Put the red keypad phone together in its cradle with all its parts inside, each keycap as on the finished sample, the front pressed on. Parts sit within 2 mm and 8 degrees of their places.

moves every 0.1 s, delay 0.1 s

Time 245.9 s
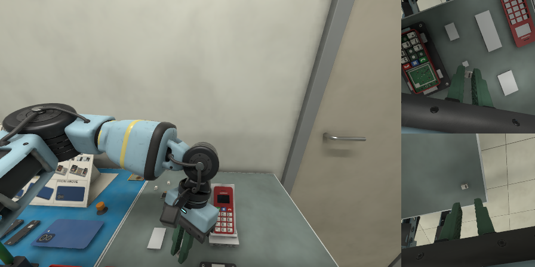C523 R577592261500600500600500496022e633534209 L490590292478593470419500558012e426526314 E522522

L516509482500483499500
L516509483500483499500
L516509483500482500500
L516509484500483500500
L516509485500484500500
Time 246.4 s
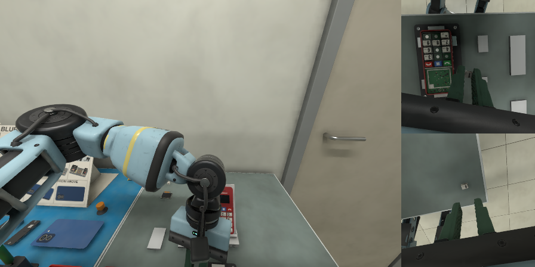C523 R577592261500600500600500496022e633534209 L498595283489593464404500528012e430527315 E522522

L515510487500486500500
L514510489500490499500
L511508492500494499500
L507506494500497500500
L504504496
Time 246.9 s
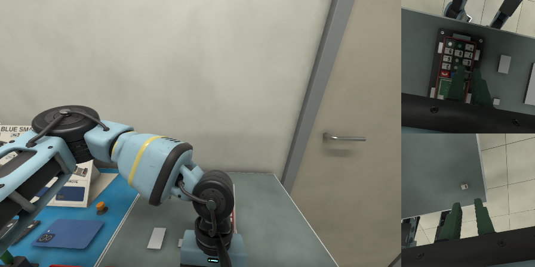C523 R577592261500600500600500496022e633534209 L506600276498593463400500506012e436527316 E522522

L502502498
L501501500
hold
hold
hold
L497501500500499500500
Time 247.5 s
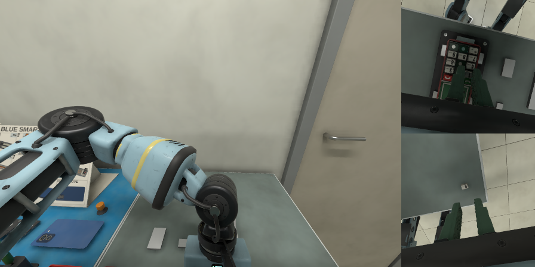C523 R577592261500600500600500496022e633534209 L507601275498593463400500505012e437528316 E522522

L495503500
L497504500
L499504500
L500503500
hold
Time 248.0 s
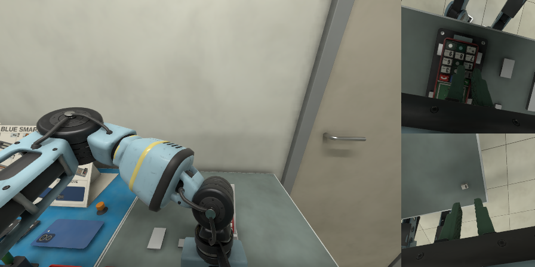C523 R577592261500600500600500496022e633534209 L506603275498593463400500505012e436529316 E522522

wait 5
L501500500
hold
L501501500
hold
hold
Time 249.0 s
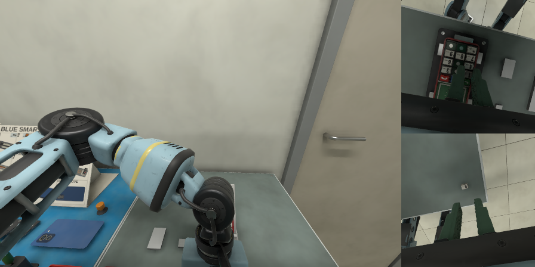C523 R577592261500600500600500496022e633534209 L506603275498593463400500505012e436529316 E522522

hold
L500501500
hold
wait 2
L500500500500500500515
L500500500500500500505
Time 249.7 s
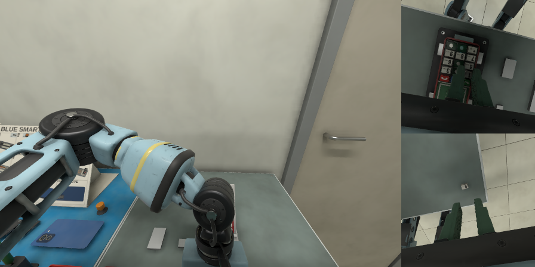C523 R577592261500600500600500496022e633534209 L506603275498593463400500505012e437529316 E522522

hold
hold
hold
hold
L500498500
L500496501
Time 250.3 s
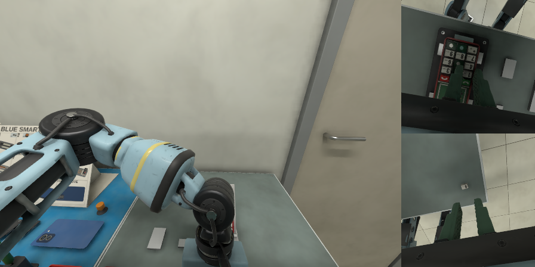C523 R577592261500600500600500496022e633534209 L506603275498593463400500505017e437529316 E522522

L497493503500499500500
L492491507501498500505
L485489513503496500500
L479488519504494500503
L475489525504492500500
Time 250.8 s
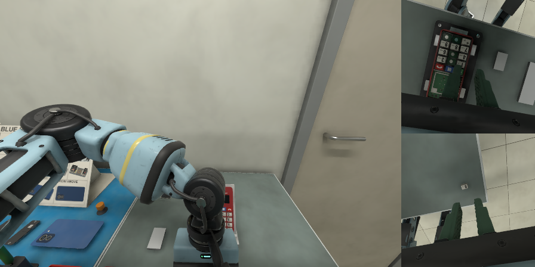C523 R577592261500600500600500496022e633534209 L502599280500594465400500500022e431527315 E522522

L473490530505491500500
L474491533505491501500
L478492536504489501500
L485496540504488501504
L491500544504487501500e488499495
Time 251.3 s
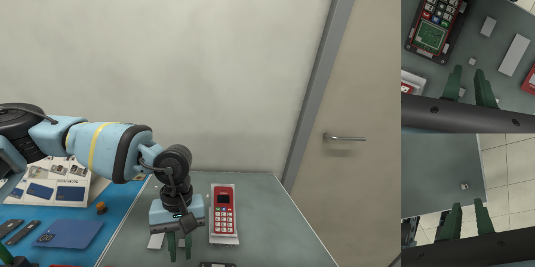C523 R577592261500600500600500496022e633535209 L489594297505596473402500482021e412525311 E522522

L494501547504487501500
L496500547504487502497
L498500546504486502500
L499500545503486502500
L498501545503486502500
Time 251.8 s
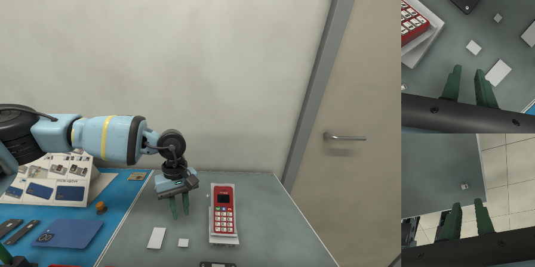C523 R577591261500600500600500496022e633534208 L486593322508598481409500457022e409526310 E522522

L498502546504487501500
L503503542504487501500e515499505
L509504537503488502500
L519506531503490502500
L527510525502492502500
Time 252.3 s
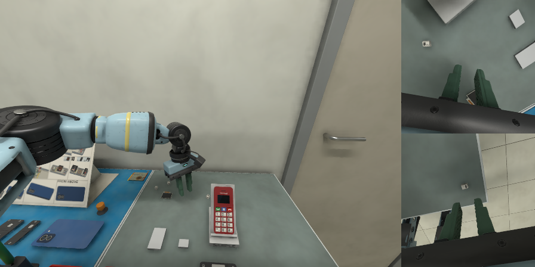C523 R577592261500600500600500496022e633535209 L488595344509599489422500437022e416527313 E522522

L531511519502493501500
L531513513502494501500
L527514508502496501500
L522515505
L514514503501499500500
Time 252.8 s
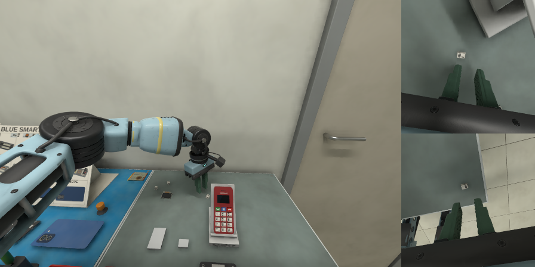C523 R577592261500600500600500496022e633535209 L503602352507599492429499430022e434531317 E522522

L508511501
L504507500
L502504499
hold
hold
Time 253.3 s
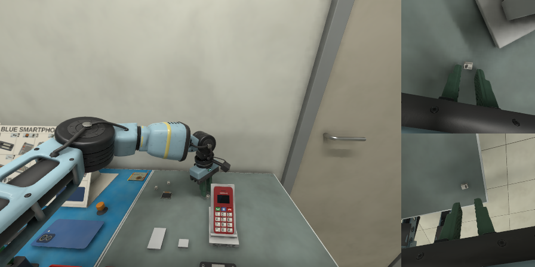C523 R577592261500600500600500496022e633535209 L507607353507599493429500429022e439534317 E522522

hold
L500501500500499500500
L501503500500497500500
L501504499500495500500
L501505499500493500500
L500505499500493500500
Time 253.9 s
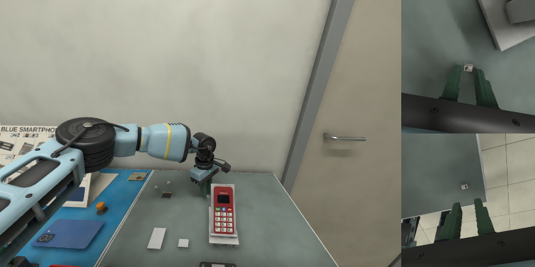C523 R577592261500600500600500496022e633535209 L507608352508599493433500425022e439534317 E522522

L500504500500494500500
L500503500
hold
L500500500500499500500
hold
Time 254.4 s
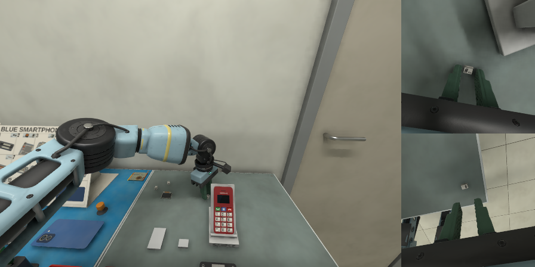C523 R577592261500600500600500496022e633535209 L507610352508599494439500421022e438535318 E522522

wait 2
L499501500
L499501500500500500496
hold
L500501499500500500496
L500501499500501500496
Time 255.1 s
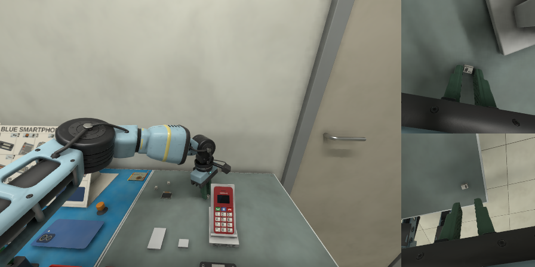C523 R577592261500600500600500496022e633535209 L507610352508599494440500420018e438535318 E522522

L500500500500501500496
L500500500500500500496
L500500500
L500500500500500500497
L500499500500500500497
L500500500500500500497
L500500500500500500497
L500500500500500500497
hold
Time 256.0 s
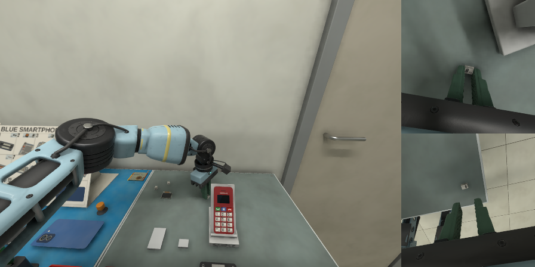C523 R577592261500600500600500496022e633535209 L507610352508599494439500421012e438535318 E522522

L500500500500500500497
L500498501
L500496501
L497491501500503500500
L492487502500506500500
L487483502500509500500
L484480502500513500500
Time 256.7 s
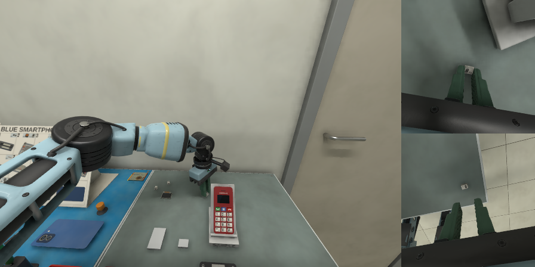C523 R577592261500600500600500496022e633535209 L505606353508599494436500423012e437534317 E522522

L482481502500516500500
L482485501499517500500e487492497
L484489498499518500500
L487493494500519500500
L488496491500519500500
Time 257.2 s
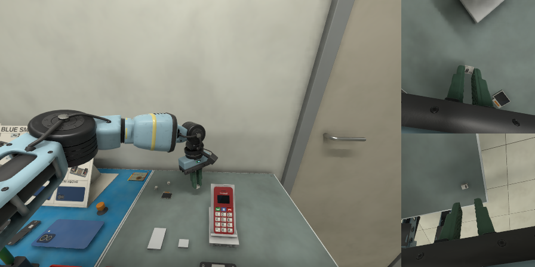C523 R577592261500600500600500496022e633535209 L496598353506599491417500445012e430530316 E522522

L490496491500518500500
L490496491500518500500
L489497491500518500500
L489497491500518500500
L489498490500519501500
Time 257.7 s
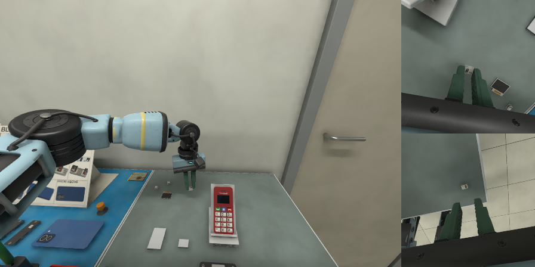C523 R577592261500600500600500496022e633535209 L490595348503599490403501477012e423529315 E522522

L490498490500518501500
L491498490499518500500
L490497490499518500500
L489497490500519500500
L490497489500519500500e490496496
